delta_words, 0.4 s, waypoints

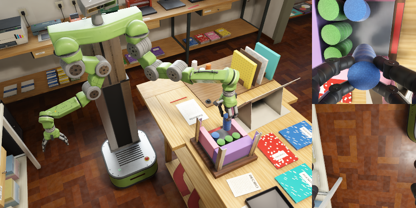R -738 1263 927, -12 99 -8, 91 14 40, 126, tips 18 -74 147, 18 74 147, -18 74 147, -18 -74 147. L 336 975 873, 9 99 -11, -40 14 91, 23, tips 19 19 146, 18 -20 146, -18 -19 147, -18 19 146. Base. Camera 2070, -4 70 71, 100 6 0

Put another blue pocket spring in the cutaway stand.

R right 0t500500500i500500500m500500500r500500500 L right 4 down 66 near 3 tipaway 0 close 15t499491497i500513496m500513495r500488496 B500500500
